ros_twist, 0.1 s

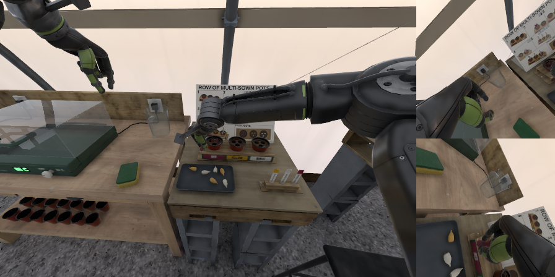R 541 54 113, 17 -19 -97, 76 65 1, 3, tips 15 35 124, 16 60 126, 6 44 69, -10 41 61, -21 39 56. L 508 324 348, 0 0 -100, -100 0 0, 12, tips 15 -28 125, 15 -66 125, 6 -44 74, -10 -40 66, -22 -39 59. Base. Camera 113 5 461, 81 5 -59, 6 -100 0

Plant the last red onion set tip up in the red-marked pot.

right_twist: {linear: {x: 0.067, y: -0.047, z: 0.014}, angular: {x: -0.46, y: -0.47, z: 0.35}}
right_gripper: {position: 0.000}
right_thumb: {thumb_x: 0.000, thumb_y: 0.000, thumb_z: 0.000}
right_index: {index_x: 0.000, index_y: 0.000, index_z: 0.000}
right_middle: {middle_x: 0.000, middle_y: 0.000, middle_z: 0.000}
right_ring: {ring_x: 0.000, ring_y: 0.000, ring_z: 0.000}
right_little: {little_x: 0.000, little_y: 0.000, little_z: 0.000}
left_twist: {linear: {x: 0.000, y: 0.000, z: 0.000}, angular: {x: 0.00, y: 0.00, z: 0.00}}
left_gripper: {position: 0.012}
left_thumb: {thumb_x: 0.000, thumb_y: 0.000, thumb_z: 0.000}
left_index: {index_x: 0.000, index_y: 0.000, index_z: 0.000}
left_middle: {middle_x: 0.000, middle_y: 0.000, middle_z: 0.000}
left_ring: {ring_x: 0.000, ring_y: 0.000, ring_z: 0.000}
left_little: {little_x: 0.000, little_y: 0.000, little_z: 0.000}
cmd_vel: {linear: {x: 0.000, y: 0.000}, angular: {z: 0.00}}
